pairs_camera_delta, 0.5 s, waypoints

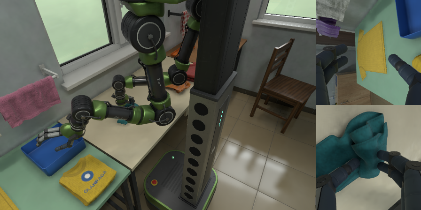R -187 8 1277, 29 32 90, 37 -91 21, 30, tips 0 -24 146, 12 23 146, -12 23 147. L -439 163 768, -85 51 10, 39 50 77, 70, tips 0 44 146, 12 -44 147, -12 -43 147. Base. Camera 979, -3 -78 -62

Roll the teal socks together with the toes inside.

R: position x=-5 y=+4 z=-6 rotation rx=-11.5 ry=-3.4 rz=+4.8 grip=+10 thumb thumb_x=+0 thumb_y=-5 thumb_z=+0 index index_x=+0 index_y=+5 index_z=+0 middle middle_x=+0 middle_y=+5 middle_z=+0 | L: grip=-1 thumb thumb_x=+0 thumb_y=+0 thumb_z=+0 index index_x=+0 index_y=+0 index_z=+0 middle middle_x=+0 middle_y=+0 middle_z=+0 | base forward=+0 left=+0 turn_left=+0.0
